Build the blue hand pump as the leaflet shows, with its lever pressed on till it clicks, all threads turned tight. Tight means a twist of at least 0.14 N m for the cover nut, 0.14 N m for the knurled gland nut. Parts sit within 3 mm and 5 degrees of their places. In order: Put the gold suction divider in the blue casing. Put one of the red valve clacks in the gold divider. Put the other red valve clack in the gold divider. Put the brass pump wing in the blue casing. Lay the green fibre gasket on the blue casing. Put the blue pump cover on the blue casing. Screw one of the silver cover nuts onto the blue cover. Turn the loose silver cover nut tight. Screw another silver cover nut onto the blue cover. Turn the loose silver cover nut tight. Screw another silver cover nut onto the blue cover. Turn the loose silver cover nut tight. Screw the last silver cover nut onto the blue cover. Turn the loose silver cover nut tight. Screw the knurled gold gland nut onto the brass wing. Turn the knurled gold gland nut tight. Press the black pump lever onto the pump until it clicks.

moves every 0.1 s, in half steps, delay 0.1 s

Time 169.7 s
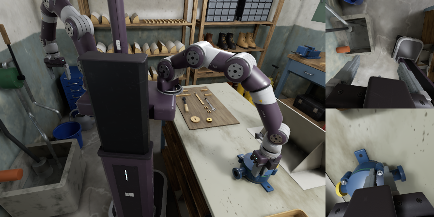C534 R608660369500600500404500472021e571551398 L346613502500600500600500493094e387508475

R501498502501376502500
R500498500501376502500
R498500501500376500500
R498500501498376501500
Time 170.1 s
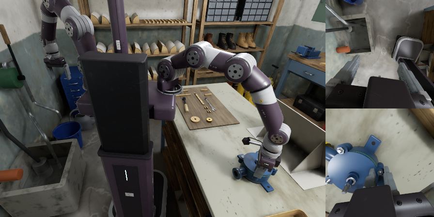C534 R608660369500600501462500407021e571552398 L346613502500600500600500493094e387508475

R499498503498376501500
R501498502498376501500
R499498503500376500500
R498498501500376500500
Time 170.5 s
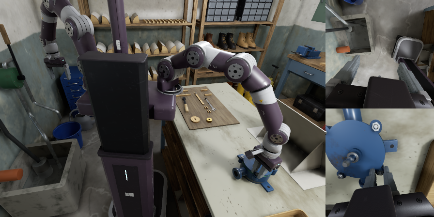C534 R608660369500600500539500408021e571551398 L346613502500600500600500493094e387508475

R498498501498376501500
R500498500498376501500
R501498502498384501500
R499498503500424500500
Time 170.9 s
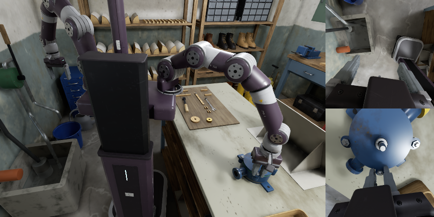C534 R608660369500600500599500483021e571551398 L346613502500600500600500493094e387508475

R499498503500470500500
hold
hold
R498498501500500500479
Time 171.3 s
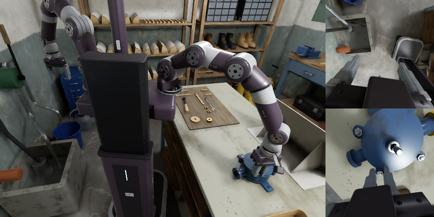C534 R608660369500600500600500506021e571551398 L346613502500600500600500493094e387508475

hold
hold
hold
R499498503500526500500
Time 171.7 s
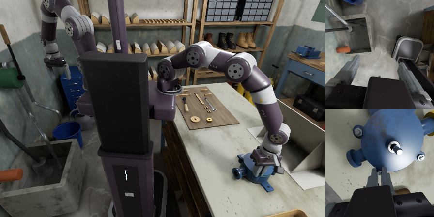C534 R608660369500600500600500507012e571551398 L346613502500600500600500493094e387508475

R499498503500570500500
R499498503500602500500
R498498501500614500500
R498498501499616498500
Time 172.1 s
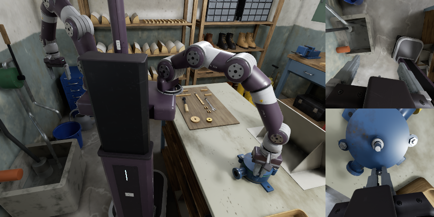C534 R608660369500600500594500465012e571551398 L346613502500600500600500493094e387508475

R498498501499614498500
R499498503501614497500
R499498503501614497500
R498498504502616499500
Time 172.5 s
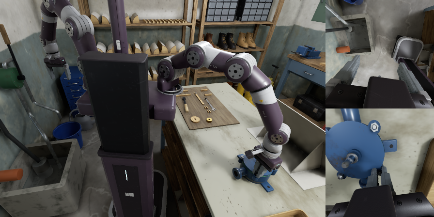C534 R608660369500600500527500404012e571551398 L346613502500600500600500493094e387508475

R498498504502616499500
R498498504502616499500
R498498504500616500500
R498498504500614500500
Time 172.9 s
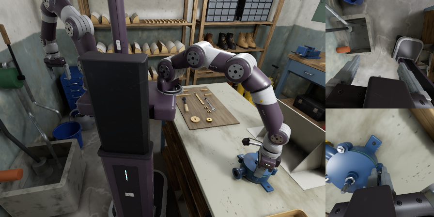C534 R608660368500600500446500416012e571552398 L346613502500600500600500493094e387508475

R498498504501614497500
R498498504501616497500
R498498504502616499500
R499498505502618499500
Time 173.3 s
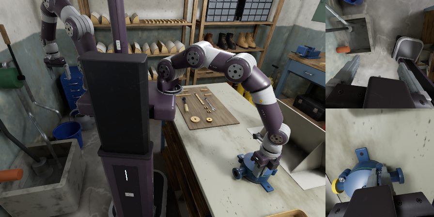C534 R608660368500600500402500482012e571551398 L346613502500600500600500493094e387508475

R500498504500618500500
R499498503499618498500
R498498501499618498500
R498498501499618498500
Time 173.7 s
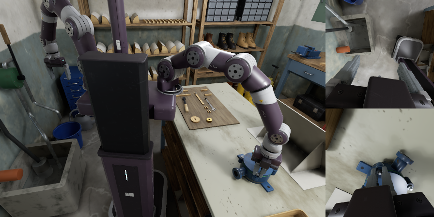C534 R608660369500600500421500561013e571552398 L346613502500600500600500493094e387508475

R498498501500616500500
R498498504499590498500
R498498504499550498500
hold
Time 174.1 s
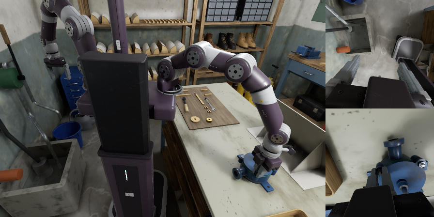C534 R608660369500600500478500598013e571552398 L346613502500600500600500493094e387508475

hold
R498498504500502500510
R498498504500502500508
hold
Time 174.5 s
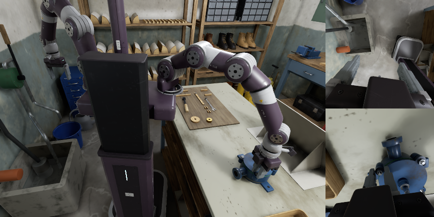C534 R608660369500600500482500598023e571551398 L346613502500600500600500493094e387508475

R500498500500500500500
R500498500
hold
hold
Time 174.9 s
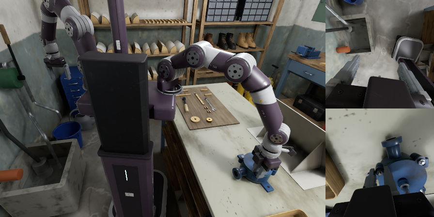C534 R608660369500600500482500598021e571552398 L346613502500600500600500493094e387508475

R499486503
R499472503
R499448503
R499432510500498500500
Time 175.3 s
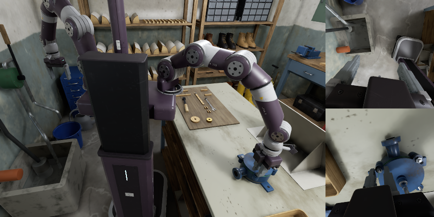C534 R608656369500600500482500598021e570549399 L346613502500600500600500493094e387508475

R501428537500488500500
R501438572501478502500
R504464605501470502500
R504492625501464502500
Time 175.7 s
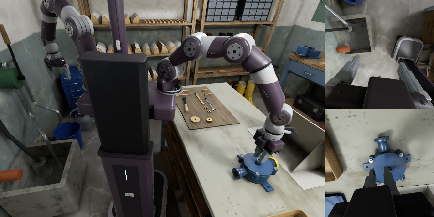C534 R608643378500600500472501596021e568537405 L346613502500600500600500493094e387508475

R505506634501460502500
R502510633501460502500
R502510636502460499500
R502510636502460499500
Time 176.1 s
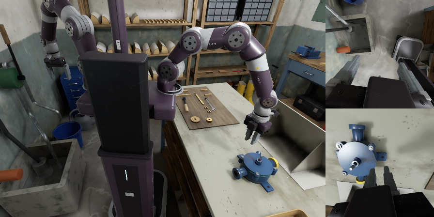C534 R609644405500600499446501584021e571531419 L346613502500600500600500493094e387508475

R502508636503460501500
R501510634503460501500
R498510634503462501500
R493510634503460501500
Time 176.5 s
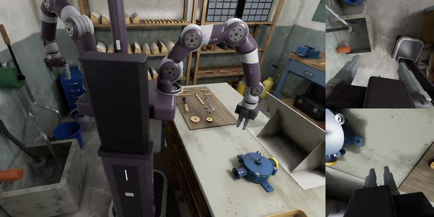C534 R609646429500600499427501569021e573529435 L346613502500600500600500493094e387508475

R489510634503460501500
R484510635503460501500
R479510633503460501500
R475510631502460499500
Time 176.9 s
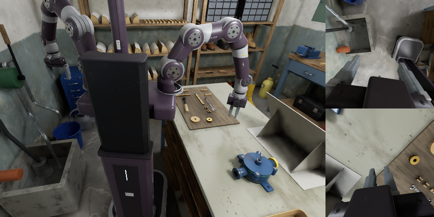C534 R607648460500600499409500543021e573530452 L346613503500600500600500493094e387508475

R472510630502460499500
R468510631503458501500
R465510630503460501500
R460508628503460501500
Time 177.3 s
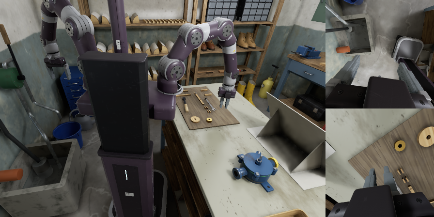C534 R601650487500600499401500515021e570532469 L346613503500600500600500493094e387508475

R457508628503460501500
R456510626503460501500
R456510626503460501500
R455510624503460501500
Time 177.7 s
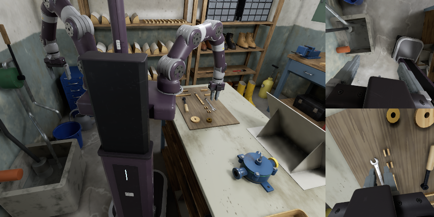C534 R592652513500600499401500487021e564536486 L346613503500600500600500493094e387508475

R456508626503460501500
R455508624503460501500
R455508624503460501500
R455510624503460501500
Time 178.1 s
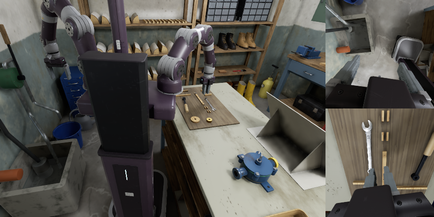C534 R583654538500600499409500459021e557544500 L346613503500600500600500493094e387508475

R458512618503462501500
R461516607503466501500
R472528579503474501500
R483542550503484501500
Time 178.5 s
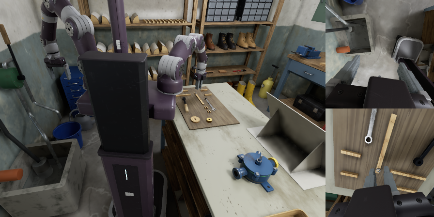C534 R574657562500600499422499437021e550557511 L346613503500600500600500493094e387508475

R492548526502492499500
R497546511502496499500
R499528503
hold
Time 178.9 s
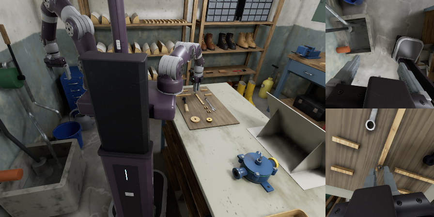C534 R573666567500600499426499433021e548570515 L346613503500600500600500493094e387508475

hold
hold
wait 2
R501498495
hold
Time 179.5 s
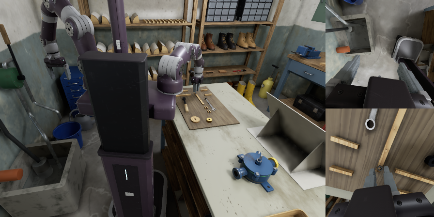C534 R573667567500600500426500433021e548571515 L346613503500600500600500493094e387508475

hold
hold
R499508498
R499518498
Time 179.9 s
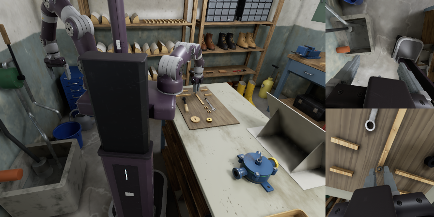C534 R573667566500600500426500433021e549571515 L346613503500600500600500493094e387508475

R501522497
R502518499
hold
R499502498
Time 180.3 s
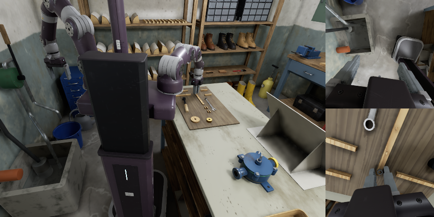C534 R573671566500600499426500433021e549575515 L346613503500600500600500493094e387508475

hold
hold
R501498497503500501479
hold
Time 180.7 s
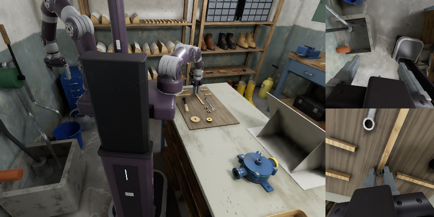C534 R573672566500600500426500433021e548575515 L346613503500600500600500493094e387508475

R502498499500500500500
R499498498
hold
hold
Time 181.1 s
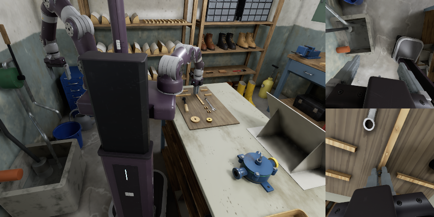C534 R573672566500600500426500433012e549575515 L346613503500600500600500493094e387508475

hold
R501484497
R501468497
R501446490500496500500
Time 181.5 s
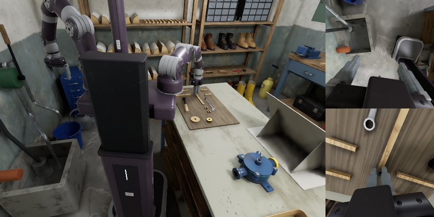C534 R573670566500600500426500433012e549574515 L346613503500600500600500493094e387508475

R506434475500486500500
R519442438498464501500
R530460398498444501500
R537476374498432501500
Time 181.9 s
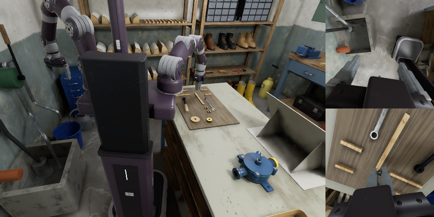C534 R576659558500600501439501421012e550559512 L346613503500600500600500493094e387508475

R540484367497426499500
R539488365496424500500
R539488365496424500500
R539488365496426500500
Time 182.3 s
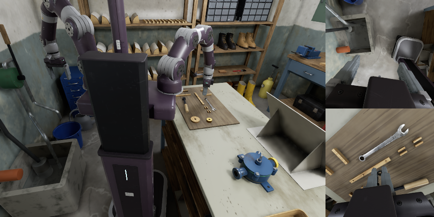C534 R584656531500600501487501401012e557544499 L346613503500600500600500493094e387508475

R541488364497424499500
R541490364497424499500
R541490364497424499500
R540488363497424499500
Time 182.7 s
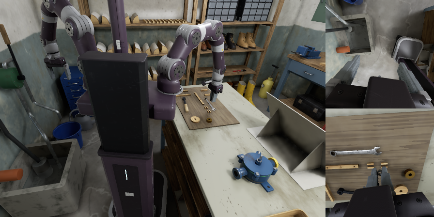C534 R592653504500600501540501408012e564536484 L346613503500600500600500493094e387508475

R539488365497424499500
R539488365496424500500
R541488364496424498500
R541488364496424498500
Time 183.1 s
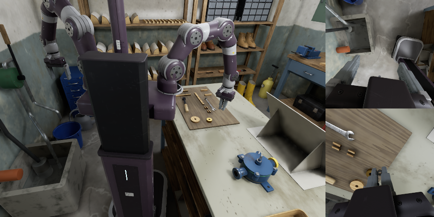C534 R599651481499600501578501437012e570532467 L346613503500600500600500493094e387508475

R541488364497424499500
R539488365496426500500
R539488365497424499500
R539488365497424499500
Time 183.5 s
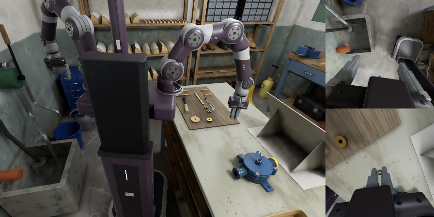C534 R607649453499600501599501486012e574531449 L346613503500600500600500493094e387508475

R540488363497424499500
R538488364496424498500
R539490365496426498500
R537490371496428500500
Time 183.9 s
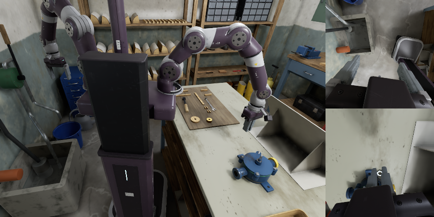C534 R617646423500600501589499546012e576533432 L346613502500600500600500493094e387508475

R533494383496434500500
R526512410497448499500
R518532440499466498500
R509546469499482498500
